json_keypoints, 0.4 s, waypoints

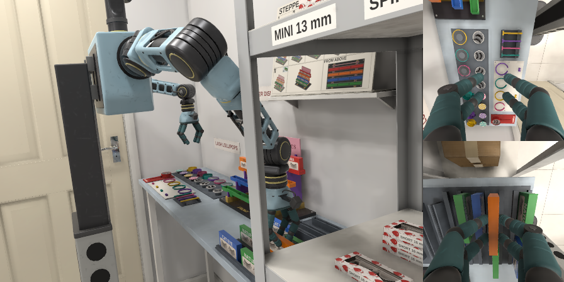R 300 -456 82, 1 0 -100, -100 1 -1, 11, tips 18 -13 131, 19 14 131, -19 13 131, -19 -14 131. L 369 293 245, 1 0 -100, -100 -1 -1, 32, tips 19 24 131, 19 -24 132, -19 -25 132, -19 24 131. Base. Camera -145 -1118 451, 39 91 -14, 91 -41 -9
{"right": {"points": [299.4, -456.4, 201.6, 315.8, -456.3, 81.7, 285.0, -456.1, 81.5], "thumb": [18.4, -13.3, 130.6], "index": [18.6, 13.7, 130.6], "middle": [-18.6, 13.3, 130.6], "ring": [-18.6, -13.8, 130.6]}, "left": {"points": [367.9, 292.7, 364.6, 342.7, 292.6, 244.4, 394.6, 292.9, 244.8], "thumb": [18.6, 24.2, 130.8], "index": [18.6, -23.8, 131.5], "middle": [-18.6, -24.5, 131.6], "ring": [-18.6, 24.0, 131.3]}, "base": [0.0, 0.0, 0.000]}

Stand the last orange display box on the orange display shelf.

{"right": {"points": [322.7, -410.5, 263.1, 338.5, -410.6, 143.7, 318.5, -410.4, 142.7], "thumb": [18.4, -3.6, 126.7], "index": [18.6, -1.3, 123.9], "middle": [-18.6, -2.2, 123.8], "ring": [-18.6, 0.6, 124.5]}, "left": {"points": [367.3, 293.1, 364.7, 342.4, 292.9, 244.6, 393.9, 293.2, 244.9], "thumb": [18.5, 24.3, 130.7], "index": [18.6, -23.7, 131.6], "middle": [-18.6, -24.4, 131.6], "ring": [-18.6, 23.9, 131.3]}}
